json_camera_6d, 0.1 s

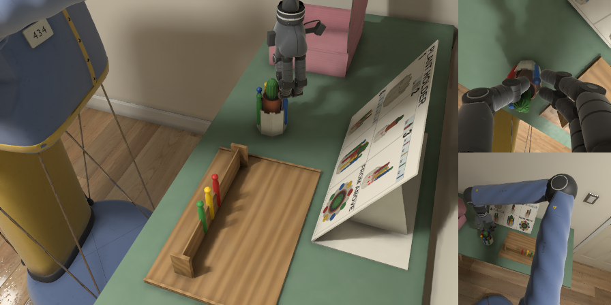R 138 -161 1109, 3 72 69, 24 67 -71, 14, tips 0 -19 177, 15 18 178, -15 18 178. Camera 806, -5 -71 -70
{"arm": {"position": [0.138, -0.161, 1.109], "rotation": [0.971, -0.186, 0.147, 0.235, 0.667, -0.707], "gripper": 0.014, "thumb": [0.000, -0.019, 0.177], "index": [0.015, 0.018, 0.178], "middle": [-0.015, 0.018, 0.178]}}

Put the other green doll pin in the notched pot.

{"arm": {"position": [0.139, -0.166, 1.105], "rotation": [0.971, -0.186, 0.147, 0.235, 0.667, -0.707], "gripper": 0.014, "thumb": [0.000, -0.019, 0.177], "index": [0.015, 0.018, 0.178], "middle": [-0.015, 0.018, 0.178]}}
